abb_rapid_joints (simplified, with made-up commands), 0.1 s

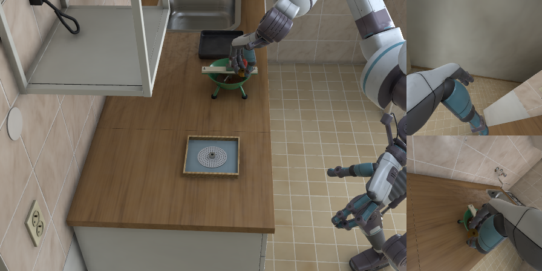R joints 36 133 11 126 -83 88 -61, 554 -444 176, 1 0 -100, 21 -98 0, 20, tips 21 37 153, 34 78 154, 8 76 154. L joints 15 123 47 144 -112 75 -10, 622 198 219, 67 -45 -59, -45 -88 16, 119, tips 21 14 152, 30 -130 154, 6 -130 154. Torso joints 276. Base. Camera 1248 831 1216, -28 -67 -68, -91 41 -3
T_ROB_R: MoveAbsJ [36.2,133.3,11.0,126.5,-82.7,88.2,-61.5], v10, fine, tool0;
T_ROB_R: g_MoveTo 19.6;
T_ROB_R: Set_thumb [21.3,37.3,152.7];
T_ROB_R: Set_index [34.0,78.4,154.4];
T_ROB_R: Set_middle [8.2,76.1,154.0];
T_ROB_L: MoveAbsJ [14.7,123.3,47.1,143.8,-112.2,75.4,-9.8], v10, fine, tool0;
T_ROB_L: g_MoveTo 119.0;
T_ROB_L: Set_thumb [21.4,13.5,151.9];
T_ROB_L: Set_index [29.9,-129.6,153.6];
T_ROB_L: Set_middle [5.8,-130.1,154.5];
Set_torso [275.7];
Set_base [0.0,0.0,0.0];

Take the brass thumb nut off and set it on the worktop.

T_ROB_R: MoveAbsJ [26.6,136.0,17.5,124.3,-75.7,94.4,-43.5], v400, fine, tool0;
T_ROB_R: g_MoveTo 4.9;
T_ROB_R: Set_thumb [25.3,72.3,138.7];
T_ROB_R: Set_index [30.3,59.3,147.4];
T_ROB_R: Set_middle [8.2,60.1,147.0];
T_ROB_L: MoveAbsJ [14.7,123.1,47.1,143.8,-112.4,75.2,-9.9], v10, fine, tool0;
Set_base [-0.1,0.1,0.0];
